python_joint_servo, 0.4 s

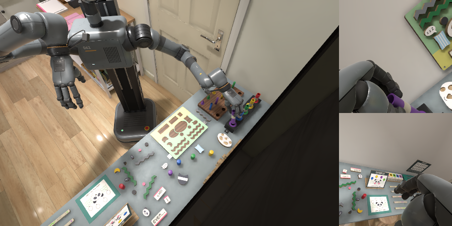R joints 109 52 -58 91 -97 100 -118, 498 2 462, 0 0 -100, 100 0 0, 96, tips 17 -13 122, 29 106 123, 6 107 125, -18 107 121. L joints -20 48 29 106 26 -52 31, 453 678 137, 28 21 -94, -75 -56 -35, 15, tips 17 -31 124, 25 -63 125, 6 -63 125, -13 -40 62. Torso joints 629. Base. Camera 935 311 967, -53 2 -85, 8 100 -3
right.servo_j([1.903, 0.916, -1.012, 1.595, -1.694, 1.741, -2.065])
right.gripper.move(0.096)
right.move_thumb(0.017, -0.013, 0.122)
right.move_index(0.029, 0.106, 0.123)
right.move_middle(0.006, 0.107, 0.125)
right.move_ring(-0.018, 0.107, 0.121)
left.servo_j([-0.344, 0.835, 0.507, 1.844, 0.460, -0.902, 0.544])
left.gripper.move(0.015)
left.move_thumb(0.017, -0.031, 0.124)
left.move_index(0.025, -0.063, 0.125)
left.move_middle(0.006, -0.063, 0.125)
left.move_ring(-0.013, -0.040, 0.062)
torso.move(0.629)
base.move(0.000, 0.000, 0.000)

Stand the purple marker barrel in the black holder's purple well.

left.servo_j([-0.342, 0.825, 0.502, 1.838, 0.444, -0.886, 0.544])
left.gripper.move(0.000)
left.move_thumb(0.017, -0.036, 0.123)
left.move_index(0.025, -0.061, 0.124)
left.move_middle(0.006, -0.061, 0.124)
